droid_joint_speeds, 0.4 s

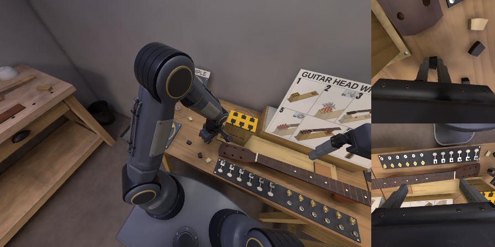R joints -21 -12 -6 98 -21 99 13, 297 -267 323, 0 0 -100, 0 100 0, 110. L joints -39 38 -20 114 -11 37 93, 386 68 21, 0 0 -100, -87 49 0, 17. Torso joints 506. Base. Camera 37 31 649, 51 25 -82, 44 -90 0

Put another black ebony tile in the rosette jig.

[0.00, 0.00, 0.00, 0.00, 0.00, 0.00, 0.00, 0.00, 0.01, -0.42, -0.02, 0.10, -0.12, 0.29, -0.01, 1.00, -0.001, 0.000, 0.000, 0.000]
